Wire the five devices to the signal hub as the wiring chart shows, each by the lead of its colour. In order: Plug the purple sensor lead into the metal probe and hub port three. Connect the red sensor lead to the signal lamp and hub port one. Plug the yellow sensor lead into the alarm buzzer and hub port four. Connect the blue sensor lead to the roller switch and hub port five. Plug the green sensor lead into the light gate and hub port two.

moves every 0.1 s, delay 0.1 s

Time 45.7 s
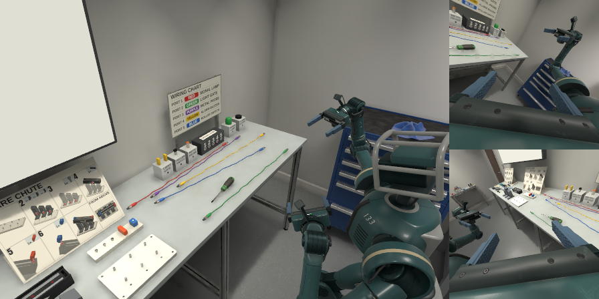C531 R603641522415535461460504591110e677690558 L575670437516517597594466491110e567730356

hold
R500497500e500497500 L500497500
R500491500e500490500 L500491500e500491500
R500483500e501482500 L500483500e499483500
R500477500e505475499 L500477500e497477501
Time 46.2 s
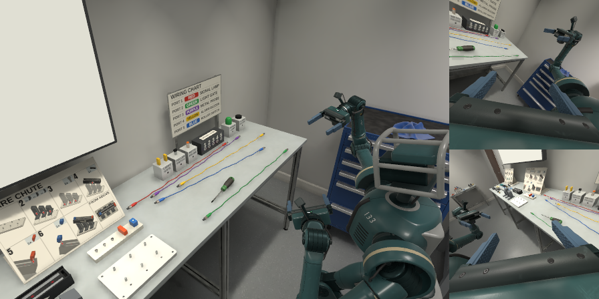C531 R603636522415536461460504591110e678686558 L575664437516517597594466491110e566726356

R500475500e507473499 L500476500e497476501
R500478500e504476499 L500478500e499478500
R500481500e497483500 L500481500e502481499
R500487500e489492502 L500488500e505487499
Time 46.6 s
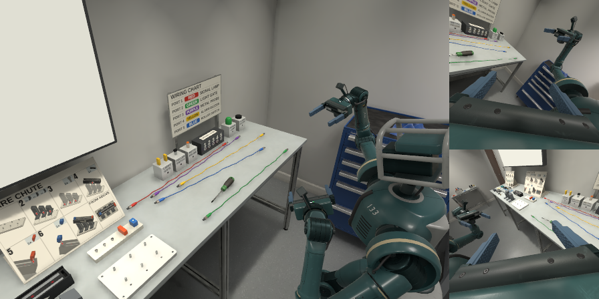C531 R603627522415536461460504591110e679675558 L575656437516517597594466491110e565716356

Le504495499
hold
L500499500
hold
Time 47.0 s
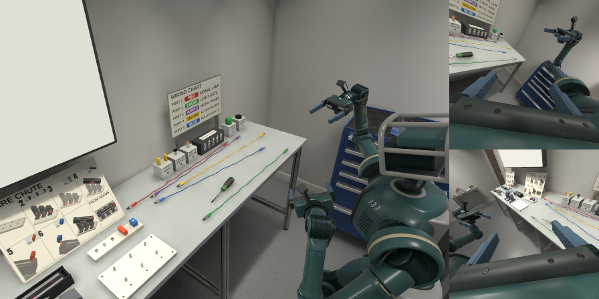C531 R603626522415535461460504591110e677675558 L575655437516517597594466491110e566715356

hold
R496504501499502501460 L496502497499497499460
R490510503498505501460 L491504494498494498460
R483517505496508502460 L484507489497490497460
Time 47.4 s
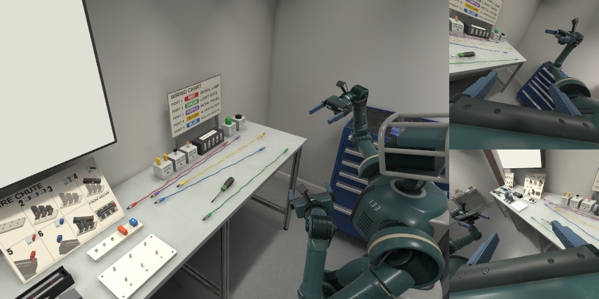C531 R600629523413534465465506593110e674678559 L572656436510519598593464498094e567715354

R477523506494511504500 L479510485496487496460
R474527507493513504500 L475512483495485495460
R473528508493514504460 L474512481495483495460
R473528508492514503460 L474512480494483495460
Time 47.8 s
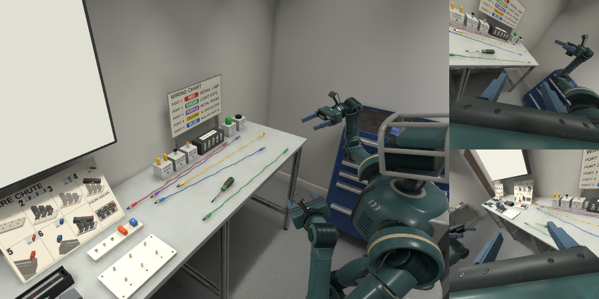C531 R590639526406526478481513597083e667694556 L562661429491525596589459519062e571715344

R474528507492514502460 L474513480494483495465e508497482
R475528506492514502460 L474513481495483495500e508498485
R474529506492514501463 L474513480495483495500e508497484
R475529505492514500500 L474514480494483495500e508495484
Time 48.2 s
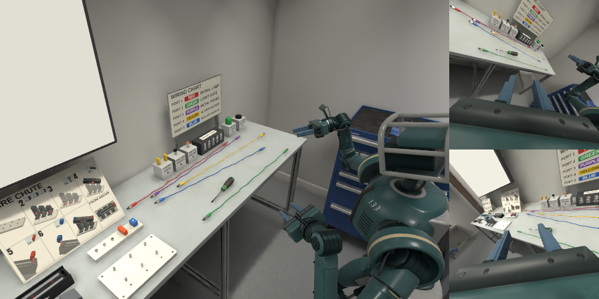C531 R578652529402522495501526597047e666704552 L551666420469535589577455545027e575713336

R476529504491513500500 L474514480494483495500e507495486
R476529504491513499500 L474514479494483495500
R477528503491514498500 L475514479495483495500
R478527502491514498500 L475514479495483495500
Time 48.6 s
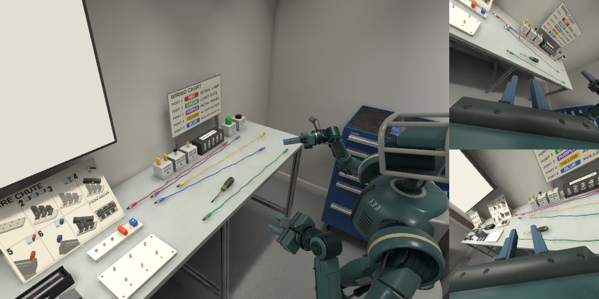C531 R567665530404524513521538590028e662709549 L539673410451545575559454566027e578711330

R478527502491513497500 L475514478494483495500
R479527502492513496500 L475515478494483495500
R480527500492513495500 L476515478495483495500
R481526498492513494500 L477515478495483495500
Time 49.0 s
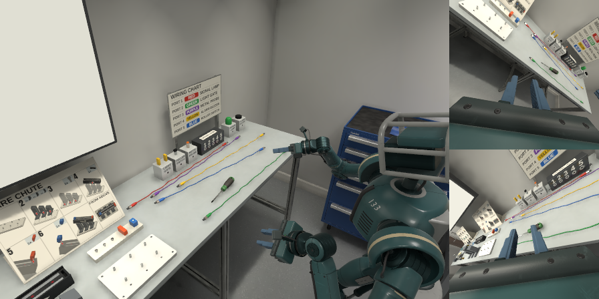C531 R558678531409532528541548578028e651714545 L528680401438555556536457583027e579708326

R481525497492512493500 L476515478495483495500
R482524496492512493500e470503488 L476514478495483495500
R484523495493512492500e473495494 L477514477494483495500
R486522494494512491500e476485501 L477515477494483495500
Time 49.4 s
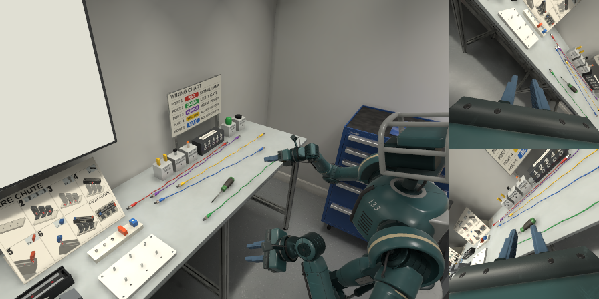C531 R550688529420546540560550562028e638715540 L518686391431564534510462592027e578705325

R487522494494512491500e477481503 L477515478495483495500
R488521493494511490500e475484498 L478516478495483495500
R489519492494511489500e472488492 L478516478495483495500e494487498
R490517490495511489500e472488490 L479515478495483495500e495480494
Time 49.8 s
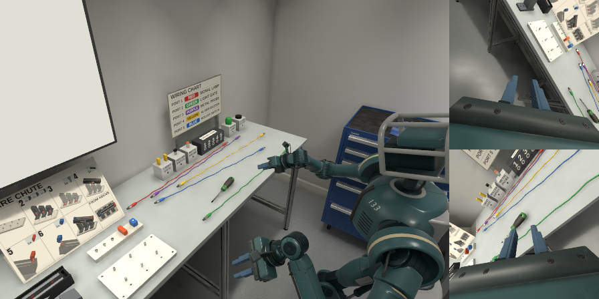C531 R544698526436560548577545546028e626708539 L507694381431571510483470594027e575701325

R491517490496511489500e474487489 L479515477495483495500e494480495
R492515489497511489500e474484490 L479516477494483495500e492482499
R493514487498510488500e475473495 L479516477494483495500e491484502
R495513487499510488500e477456502 L480516478495483495500e490485505
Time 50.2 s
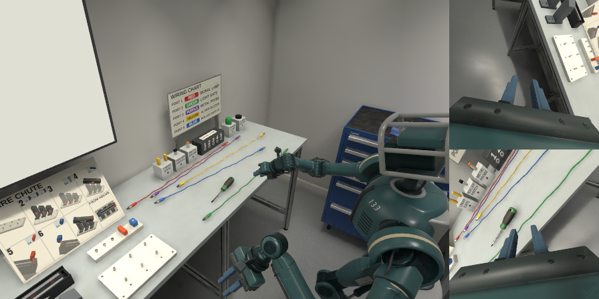C531 R540705520459573555591530528028e615699535 L497702369438577483453482587027e572693324

R496512489499510488500e479450501 L480516478495484495500e489486507
R498510489499511487500e479454494 L480516479495484495500e488488510
R498509487500510487500e478460486 L481516479495483495500e487488512
R499507488500510488500e479466482 L482516479495484495500e487487513
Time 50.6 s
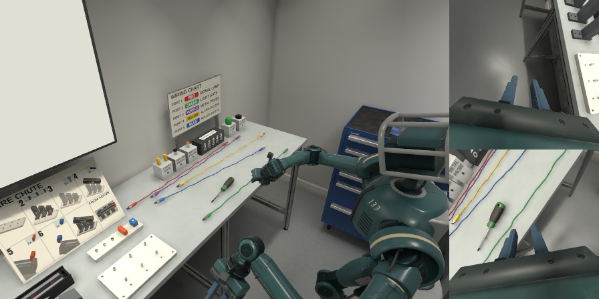C531 R539710514483578560599511512028e605679532 L488709360452579462432494573027e567688328

R499506489500509489500e482473480 L483514481496485495500e487489515
R499504491500506491500e486482483 L487510486497489497500e490491512
R500503494500504494500e491490488 L492507492498493498500e494494508
R500501497 L497503497
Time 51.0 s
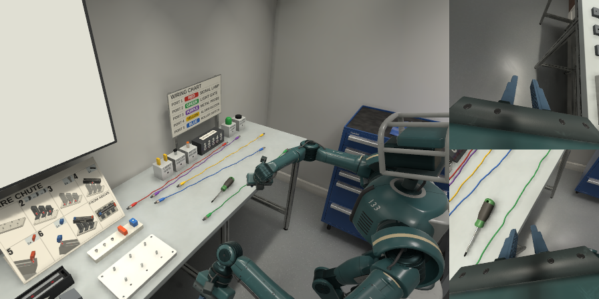C531 R539711511498579561600500503028e599670525 L483713354462579452421500562027e562684334

R500500499 L499501500
hold
hold
hold
B503498499
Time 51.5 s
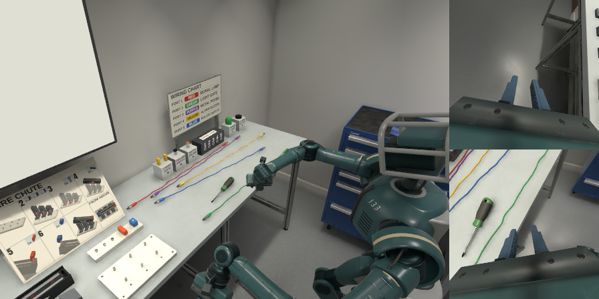C531 R539711511498579561600500503028e599670524 L483713354462579452422500562027e562683334

B507494496
B513489493
B518485491
B522482489
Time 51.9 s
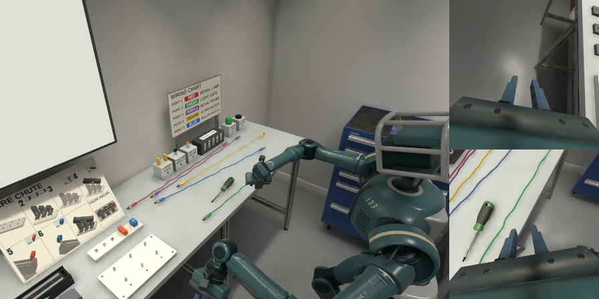C531 R538711517499579561600500502028e597670531 L479713361461579453423500563027e557683341

B526478486
B530474484
B534471482
B538469481
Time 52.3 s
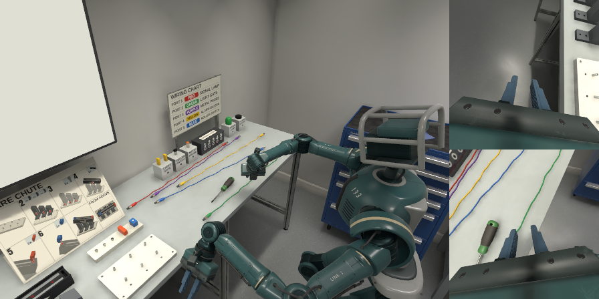C531 R534711536502579561600500497028e594670549 L468713383459579455425500567027e544684361

B540467480
B542464478
B543463477
B544462477
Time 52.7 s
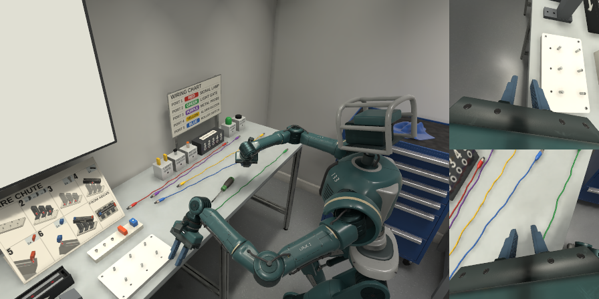C531 R529711569506579561600500490028e590670574 L452713421456579458431500572027e528683390

B545462477
B545462477
B544463477
B542464477
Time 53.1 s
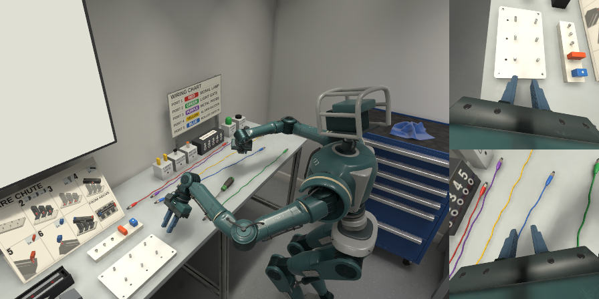C531 R526711600511579560599500483028e587670601 L439713458453579461436500577027e513683422

B540465478
B538468480
B535470482
B531473484
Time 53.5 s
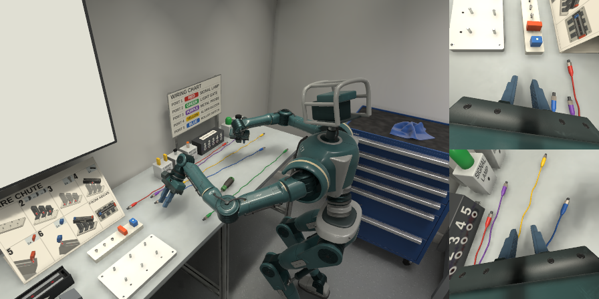C531 R526711627514579559597500477028e587670624 L430713491451579464441500581027e501683451

B527477486
B523481488
B519484490
B515488492
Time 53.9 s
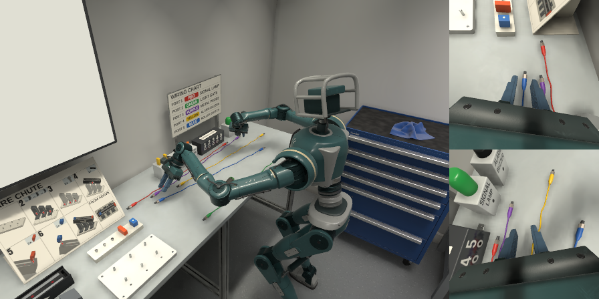C531 R527711643516579559596500473028e588670639 L426713510449579466444500583027e495683469

B509493495
B504497498
hold
hold
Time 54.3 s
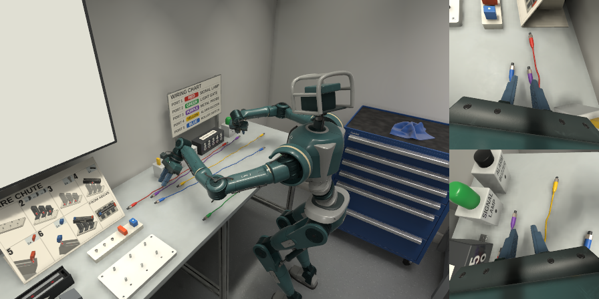C531 R527711648517579559596500472028e588670642 L425713517449579466445500583027e494683473

hold
R497506507e499498500 L496506501
R493512515e499494499 L491512503e501502502
R490517521e497492498 L487517505e499505510
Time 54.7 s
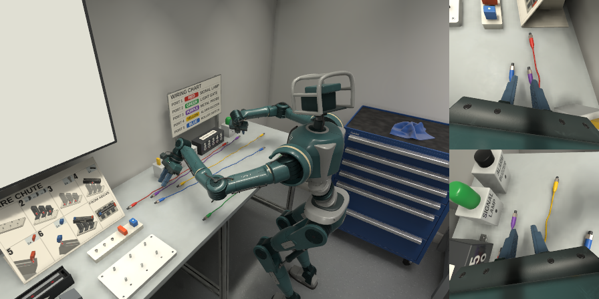C531 R526713650517579559596500472028e588669642 L424715517449579467445500583027e494684474

R490520524e496498497 L486519505
R492522523e496506498 L486523503500501500500
R496524519 L487524500
R499521513 L491521498
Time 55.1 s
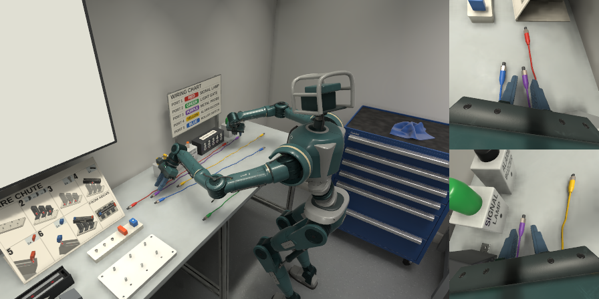C531 R522723661518579559596500472028e586671641 L417726518449579467446500584027e494687478

R501517507 L494516498
R501513504 L497512498
R500509502 L499508499
R500504500 L500505499
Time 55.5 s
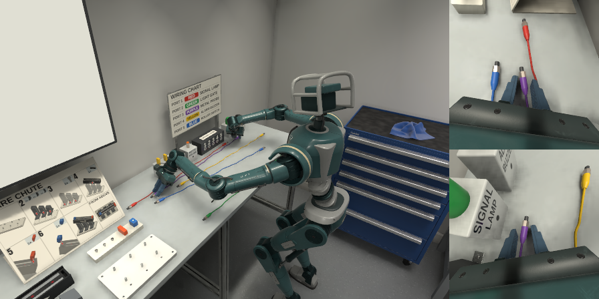C531 R523729663517579559596500472028e587674641 L416730517448579467446500584027e494689479

hold
R500502500500500500472 L499505500500500499472
hold
L499505500
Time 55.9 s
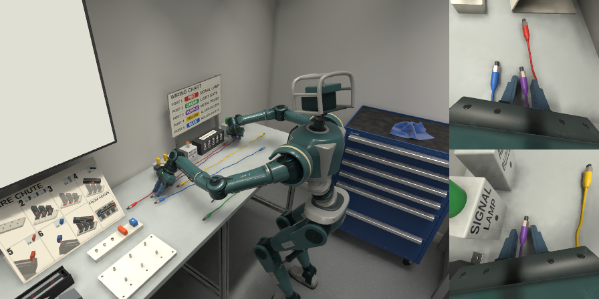C531 R523729663517579559596500472024e587674641 L416730517449579466445500584022e494689479

hold
L499505500500500500500
hold
hold
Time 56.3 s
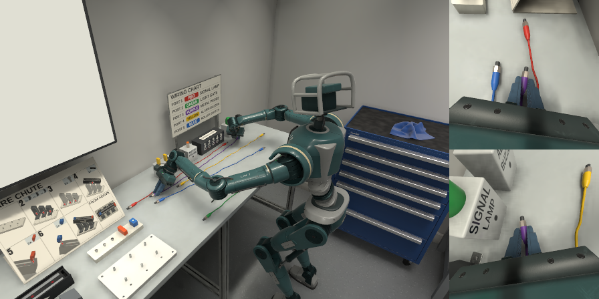C531 R523729663517579559596500472013e587674641 L416730517448579466446500584013e494689479

hold
R499498500 L499499501
R500491499 L501490500
R505478496500497500500 L507475497500503500500
R511468491500495500500 L514463494500506500500
